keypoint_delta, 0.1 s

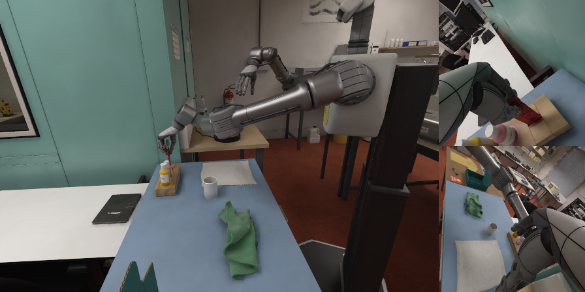R 145 169 1192, -8 99 -11, -59 -14 -80, 104, tips 9 -10 133, 25 112 135, 6 113 135, -11 113 131. L -284 434 1060, -3 100 -2, 100 3 0, 1, tips 17 -42 134, 25 -59 136, 7 -58 135, -11 -46 60. Base. Camera 1381, -2 36 93, 100 4 0

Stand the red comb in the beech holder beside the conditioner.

R500500500t500500500i500500500r500500500 L500507500495500499504500499t499484494i499507497m498508496r500501500 B500500500
